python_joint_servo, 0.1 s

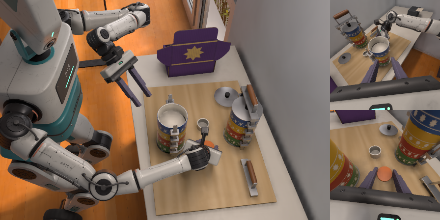R joints 65 20 -56 54 -91 66 -52, 656 -54 27, 21 64 -74, 95 -31 0, 56. L joints 84 26 -64 138 -121 99 70, 397 -1 224, 60 -37 -71, -53 -85 0, 46. Torso joints 279. Base. Camera 529 -725 1176, -4 58 -81, 99 10 2
right.servo_j([1.134, 0.348, -0.978, 0.937, -1.593, 1.157, -0.909])
right.gripper.move(0.056)
left.servo_j([1.458, 0.446, -1.109, 2.410, -2.109, 1.722, 1.221])
left.gripper.move(0.046)
torso.move(0.279)
base.move(0.000, 0.000, 0.000)

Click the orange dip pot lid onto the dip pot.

right.servo_j([1.148, 0.351, -0.978, 0.945, -1.592, 1.168, -0.894])
right.gripper.move(0.046)
left.servo_j([1.459, 0.447, -1.108, 2.411, -2.109, 1.722, 1.221])
